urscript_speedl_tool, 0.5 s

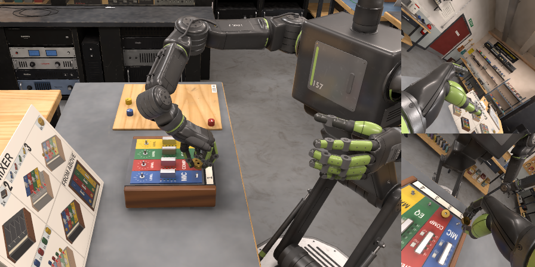R 5 658 852, 1 100 1, 99 -1 11, 17, tips 14 30 124, 24 62 125, 6 62 125, -10 43 56, -22 42 51. L 202 363 556, -96 -9 28, 26 13 96, 96, tips 15 12 123, 21 -106 124, 4 -106 125, -13 -107 122, -28 -104 102. Base. Camera 782, 1 55 83, 100 -2 0

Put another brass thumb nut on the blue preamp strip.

speedl(in_tool([0.002, -0.001, 0.000, 0.00, 0.00, 0.00]), a=5) # right
rq_move(249) # right
set_thumb([0.003, 0.000, 0.000]) # right
set_index([0.000, 0.000, 0.000]) # right
set_middle([0.000, 0.000, 0.000]) # right
set_ring([0.000, 0.000, 0.000]) # right
set_little([0.000, 0.000, 0.000]) # right
speedl(in_tool([0.000, 0.000, 0.000, 0.00, 0.00, 0.00]), a=5) # left
rq_move(0) # left
set_thumb([0.000, 0.000, 0.000]) # left
set_index([0.000, 0.000, 0.000]) # left
set_middle([0.000, 0.000, 0.000]) # left
set_ring([0.000, 0.000, 0.000]) # left
set_little([0.000, 0.000, 0.000]) # left
set_base([0.000, 0.000, 0.000])
